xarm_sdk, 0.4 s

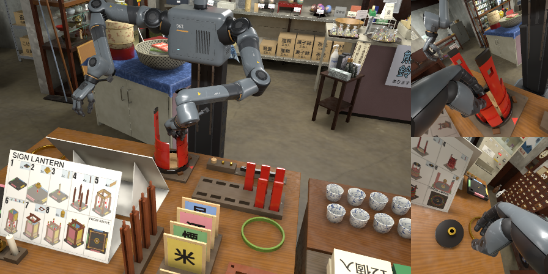R 495 -372 208, 0 0 -100, 94 -34 0, 17, tips 17 30 123, 25 64 125, 6 63 125, -13 40 67. L 496 98 195, -28 2 -96, 41 91 -10, 2, tips 17 -37 123, 24 -55 125, 6 -55 124, -14 -43 56. Base. Camera 1619 616 938, -81 -29 -51, -36 93 4
right.set_servo_cartesian([495.4, -372.1, 207.9, 179.8, 0.2, 70.2])
right.set_gripper_position(147)
right.move_thumb(16.6, 30.2, 123.3)
right.move_index(25.0, 63.5, 124.9)
right.move_middle(5.6, 62.9, 124.7)
right.move_ring(-13.1, 40.0, 66.7)
left.set_servo_cartesian([495.9, 98.2, 194.7, -174.2, -15.1, 154.4])
left.set_gripper_position(14)
left.move_thumb(16.9, -36.8, 122.6)
left.move_index(24.2, -54.8, 124.5)
left.move_middle(5.6, -55.0, 123.7)
left.move_ring(-13.6, -43.1, 56.3)
base.move(0.0, 0.0, 0.0)

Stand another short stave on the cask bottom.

right.set_servo_cartesian([495.4, -371.9, 208.0, 179.8, 0.2, 70.2])
right.move_thumb(16.6, 30.2, 123.1)
right.move_index(25.4, 64.2, 125.3)
right.move_middle(5.6, 63.0, 124.7)
right.move_ring(-13.2, 40.0, 66.8)
left.set_servo_cartesian([487.7, 94.6, 190.1, -173.3, -14.6, 154.7])
left.set_gripper_position(0)
left.move_thumb(21.6, -63.9, 110.5)
left.move_index(23.2, -38.6, 117.4)
left.move_middle(5.6, -42.0, 116.7)
left.move_ring(-13.5, -43.2, 56.4)
